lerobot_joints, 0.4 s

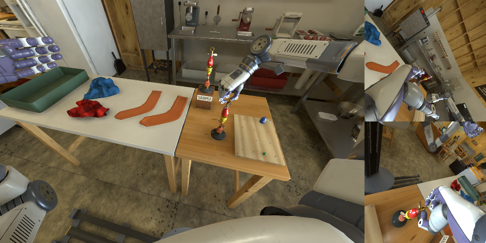R joints -56 120 48 84 146 -75 -88, 515 -335 1023, 0 0 -100, -11 99 0, 6, tips 18 31 106, 18 62 108, 6 43 74, -9 41 66, -21 39 59. L joints 48 21 17 120 82 -92 93, 480 182 1299, -4 -100 7, -98 5 20, 96, tips 15 12 123, 21 -106 124, 4 -106 125, -13 -107 122, -28 -104 102. Torso joints 675. Camera 128 -22 1387, 66 -19 -73, -27 -96 0
{"right_j1.pos": -56.1, "right_j2.pos": 120.4, "right_j3.pos": 47.6, "right_j4.pos": 84.1, "right_j5.pos": 145.6, "right_j6.pos": -75.4, "right_j7.pos": -87.9, "right_grip.pos": 7, "right_thumb_x.pos": 17.6, "right_thumb_y.pos": 31.3, "right_thumb_z.pos": 106.1, "right_index_x.pos": 18.0, "right_index_y.pos": 62.2, "right_index_z.pos": 107.8, "right_middle_x.pos": 6.1, "right_middle_y.pos": 43.1, "right_middle_z.pos": 73.6, "right_ring_x.pos": -9.4, "right_ring_y.pos": 40.5, "right_ring_z.pos": 65.5, "right_little_x.pos": -21.3, "right_little_y.pos": 39.1, "right_little_z.pos": 59.5, "left_j1.pos": 48.0, "left_j2.pos": 21.0, "left_j3.pos": 17.0, "left_j4.pos": 119.5, "left_j5.pos": 82.5, "left_j6.pos": -91.7, "left_j7.pos": 92.7, "left_grip.pos": 100, "left_thumb_x.pos": 15.0, "left_thumb_y.pos": 12.0, "left_thumb_z.pos": 123.1, "left_index_x.pos": 21.1, "left_index_y.pos": -105.6, "left_index_z.pos": 124.2, "left_middle_x.pos": 4.0, "left_middle_y.pos": -106.2, "left_middle_z.pos": 125.3, "left_ring_x.pos": -12.6, "left_ring_y.pos": -106.9, "left_ring_z.pos": 121.5, "left_little_x.pos": -28.2, "left_little_y.pos": -104.4, "left_little_z.pos": 102.2, "t1.pos": 675.4}

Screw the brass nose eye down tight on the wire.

{"right_j1.pos": -45.3, "right_j2.pos": 112.6, "right_j3.pos": 39.6, "right_j4.pos": 96.8, "right_j5.pos": 135.4, "right_j6.pos": -56.3, "right_j7.pos": -56.5, "right_grip.pos": 0, "right_thumb_x.pos": 18.0, "right_thumb_y.pos": 35.5, "right_thumb_z.pos": 106.4, "right_index_x.pos": 18.7, "right_index_y.pos": 58.1, "right_index_z.pos": 107.8, "right_middle_x.pos": 5.6, "right_middle_y.pos": 43.2, "right_middle_z.pos": 74.0, "right_ring_x.pos": -9.4, "right_ring_y.pos": 40.6, "right_ring_z.pos": 65.6, "right_little_x.pos": -21.1, "right_little_y.pos": 39.2, "right_little_z.pos": 58.9, "left_j1.pos": 48.0, "left_j2.pos": 20.9, "left_j3.pos": 17.0, "left_j4.pos": 119.4, "left_j5.pos": 82.5, "left_j6.pos": -91.7, "left_j7.pos": 92.5, "left_grip.pos": 100, "left_thumb_x.pos": 15.0, "left_thumb_y.pos": 12.0, "left_thumb_z.pos": 123.1, "left_index_x.pos": 21.1, "left_index_y.pos": -105.6, "left_index_z.pos": 124.2, "left_middle_x.pos": 4.0, "left_middle_y.pos": -106.2, "left_middle_z.pos": 125.3, "left_ring_x.pos": -12.6, "left_ring_y.pos": -106.9, "left_ring_z.pos": 121.5, "left_little_x.pos": -28.2, "left_little_y.pos": -104.4, "left_little_z.pos": 102.2, "t1.pos": 675.4}
